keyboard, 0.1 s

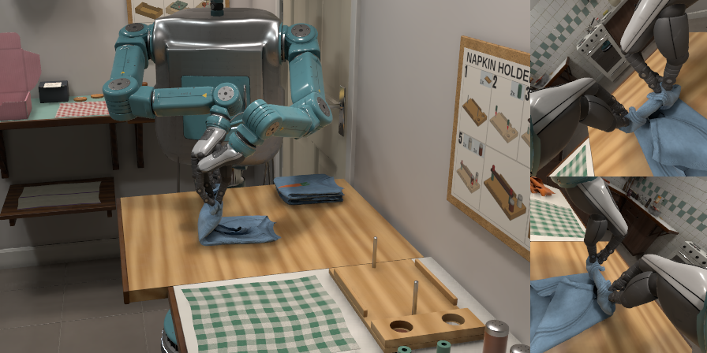R -132 572 1574, 14 97 -18, -71 -3 -71, 0, tips 15 40 125, 23 52 126, 3 48 123. L -121 574 1482, -3 100 5, 99 3 11, 0, tips 15 -37 125, 22 -52 126, 5 -52 125. Base. Camera 684, 0 33 94, 100 1 0

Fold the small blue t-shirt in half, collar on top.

R> d8 f3 w1 q1 L> d8 f3 w1
